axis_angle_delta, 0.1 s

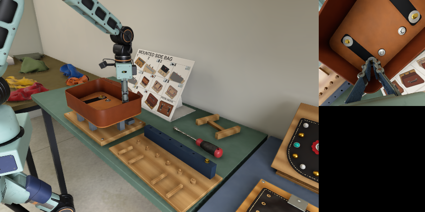R 471 93 107, 0 0 -100, 19 98 0, 10. Base. Camera 276 -727 477, 36 84 -41, 92 -39 2

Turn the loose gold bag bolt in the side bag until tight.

position: 0.0 0.1 0.0; rotation: 0.00 0.00 -1.00 6.7; gripper: 0.7
base: 0.0 0.0 0.0
